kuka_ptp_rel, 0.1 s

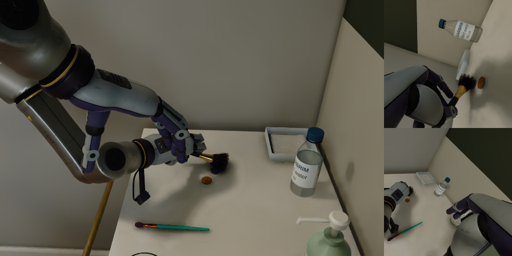R joints -14 18 104 -49 33 43, 568 -223 1033, 0 0 -100, 100 0 0, 106, tips 16 -12 136, 28 115 137, 5 116 138, -18 116 134. L joints -21 78 76 -128 65 105, 749 18 800, 46 56 -69, -87 16 -46, 11, tips 20 -45 136, 25 -81 138, 5 -64 136, -11 -24 77. Camera 492 -634 1360, 31 76 -57, 93 -38 0

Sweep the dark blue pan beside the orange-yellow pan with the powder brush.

L: PTP_REL {A1 -0.44, A2 -0.38, A3 1.55, A4 0.04, A5 0.85, A6 0.90}
L: GRIP(0.0)
